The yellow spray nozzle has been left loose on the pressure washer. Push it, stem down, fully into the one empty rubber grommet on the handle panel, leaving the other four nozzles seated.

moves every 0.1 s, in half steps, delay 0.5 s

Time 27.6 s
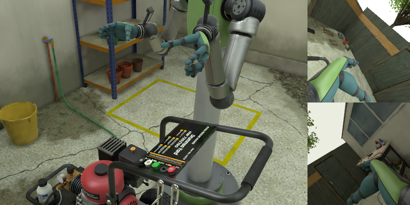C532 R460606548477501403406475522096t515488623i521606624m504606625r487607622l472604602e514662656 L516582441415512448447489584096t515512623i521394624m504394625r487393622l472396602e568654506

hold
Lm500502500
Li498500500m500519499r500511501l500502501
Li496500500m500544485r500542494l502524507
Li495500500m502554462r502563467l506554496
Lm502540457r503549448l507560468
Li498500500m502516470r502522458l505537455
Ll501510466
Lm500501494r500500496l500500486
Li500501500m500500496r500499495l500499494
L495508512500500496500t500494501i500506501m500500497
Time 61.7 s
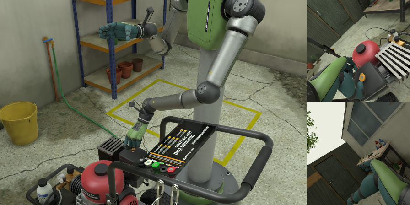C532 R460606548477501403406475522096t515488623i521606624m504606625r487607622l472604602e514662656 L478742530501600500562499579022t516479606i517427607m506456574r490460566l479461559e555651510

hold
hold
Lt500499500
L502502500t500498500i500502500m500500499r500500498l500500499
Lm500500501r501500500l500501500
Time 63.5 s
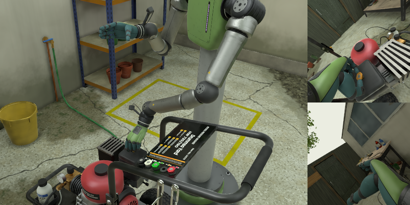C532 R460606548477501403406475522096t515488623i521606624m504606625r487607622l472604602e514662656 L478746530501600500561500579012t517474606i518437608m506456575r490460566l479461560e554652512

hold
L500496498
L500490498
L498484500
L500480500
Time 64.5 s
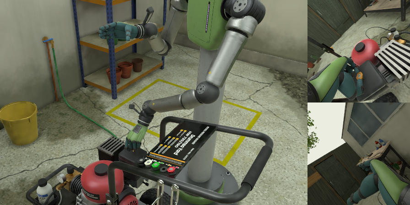C532 R460606548477501403406475522096t515488623i521606624m504606625r487607622l472604602e514662656 L478743530501600500561500579010t517472606i518436608m507456568r490459561l479460556e555651510

L498464498498496500500
L497434490496492498500
L499408486496490496500
L498396482496488498500e498472458
L498394476496488498500e494470457
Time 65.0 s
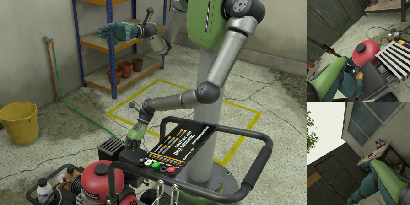C532 R460606548477501403406475522096t515488623i521606624m504606625r487607622l472604602e514662656 L478742530501600500561499579010t517472606i518436608m507456568r490459561l479460556e555650509

L501398470496488496500e495470459
L501400464496488496500e497470462
L502400458496488496500e497468462
L504404454496488496500e499468464
L506406448496488496500e501466462
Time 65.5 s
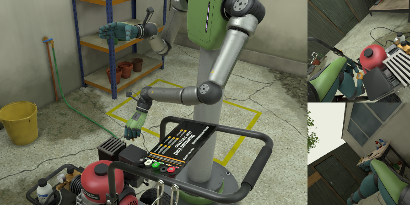C532 R460606548477501403406475522096t515488623i521606624m504606625r487607622l472604602e514662656 L477719527502600497554501584010t517472606i518436608m507456568r490459561l479460556e555644499

L509410445496488496500e503464462
L511414439496488498500e505464462
L512418435496488498500e509462463
L514422429494488496500e511462463
L516428427494488496500e515462463
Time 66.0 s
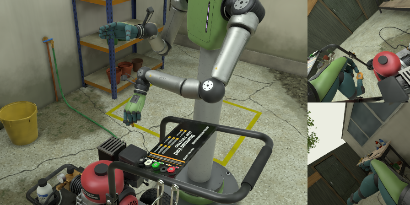C532 R460606548477501403406475522096t515488623i521606624m504606625r487607622l472604602e514662656 L478692516505600495545502590010t517472606i518436608m507456568r490459561l479460556e555635488

L521432421496488496500e521460462
L521436417496488498500e527460462
L523442414496488498500
L528450412496488496500
L532456410496488496500
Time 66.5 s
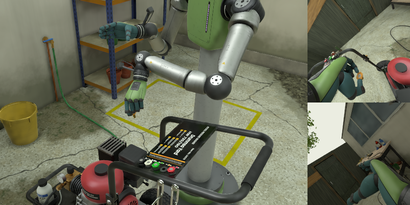C532 R460606548477501403406475522096t515488623i521606624m504606625r487607622l472604602e514662656 L482669498509599491534505594010t517472606i518436608m507456568r490459561l479460556e558625478

L534462409494488497500
L536468405494488497500e545464472
L538476405496488498500e546466476
L542484403496488498500e550472480
L546494406496488498500e550476484
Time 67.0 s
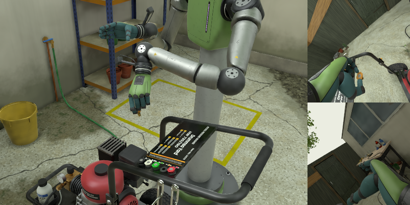C532 R460606548477501403406475522096t515488623i521606624m504606625r487607622l472604602e514662656 L489652474513599490523507597010t517472606i518436608m507456568r490459561l479460556e568615468

L543502417496488498500
L538506433496490498500
L530506450496494498500
L525506460
L512504479498498500500
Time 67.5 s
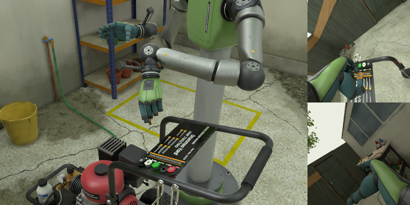C532 R460606548477501403406475522096t515488623i521606624m504606625r487607622l472604602e514662656 L500646448517598488512510599010t517472606i518436608m507456568r490459561l479460556e581607462

hold
hold
Lt500499500i501504498l500500499
L500502498
L499510486502500504500
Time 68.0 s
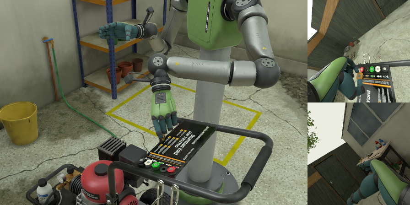C532 R460606548477501403406475522096t515488623i521606624m504606625r487607622l472604602e514662656 L510647433519597486506513599010t517472606i518436608m507456568r490459561l479460556e587605461

L498518472501502508500
L497530460501502512500
L496538455501502516500
L499538462501502516500
L503534470501502512500
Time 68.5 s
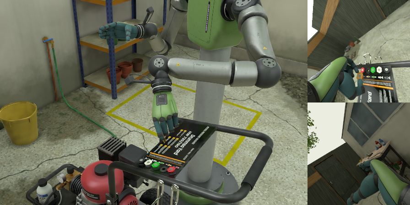C532 R460606548477501403406475522096t515488623i521606624m504606625r487607622l472604602e514662656 L509647432519597486506513599010t518472607i518437608m507456568r490459561l478460555e588605461

L503528484501502508500
L503522492499502506500
L502510498500500504500
hold
hold
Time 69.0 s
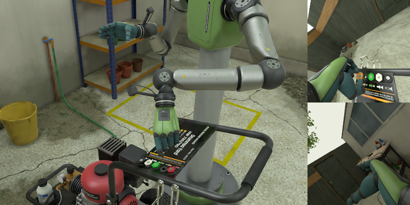C532 R460606548477501403406475522096t515488623i521606624m504606625r487607622l472604602e514662656 L508656422507599487506512599010t518472607i518437608m507456568r490459561l478460555e592606461

hold
L502504496504500500500
L503506492506500501500
L505508492
L504508494
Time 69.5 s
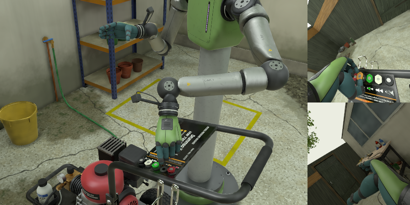C532 R460606548477501403406475522096t515488623i521606624m504606625r487607622l472604602e514662656 L509660420503599487506512599010t518472607i518437608m507456568r490459561l478460555e594607462

L504506496
L502506496
hold
L500504498
L500506498
